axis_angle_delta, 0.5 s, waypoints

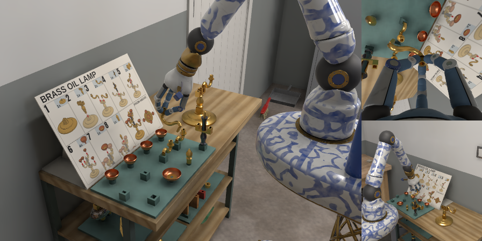R 503 158 177, 40 14 -91, 91 5 41, 10, tips 0 -12 146, 11 7 146, -12 8 147. Base. Camera -131 945 712, 51 -70 -49, -80 -59 1

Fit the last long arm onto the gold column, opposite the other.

position: 1.4 -6.8 1.9; rotation: -0.48 -0.09 0.87 34.6; gripper: 0.0; thumb: 0.0 1.6 -0.9; index: -2.3 -1.0 -1.6; middle: 2.4 -1.5 -1.8
base: 0.0 0.0 0.0
